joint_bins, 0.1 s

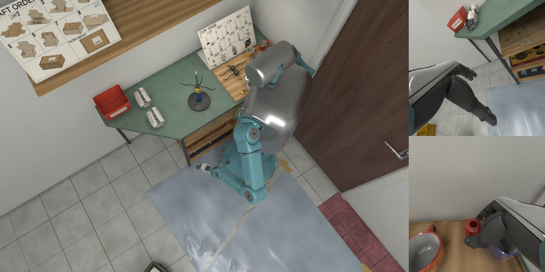R joints -31 22 23 91 -17 -76 154, 93 -627 827, 27 -46 -85, -86 -51 0, 28, tips 15 17 124, 15 76 125, 6 43 74. L joints -45 40 -5 108 -5 -22 44, 189 360 800, 0 0 -100, -100 0 0, 96, tips 15 12 123, 21 -106 124, 4 -106 125. Torso joints 457. Base. Camera -52 740 2586, 19 -31 -93, -89 -46 -3

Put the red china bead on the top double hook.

128 128 128 128 128 128 128 58 128 130 128 128 126 128 128 128 128 128 128 128 128 128 128 128 255 128 128 128 128 128 128 128 128 128 128 128 128 128
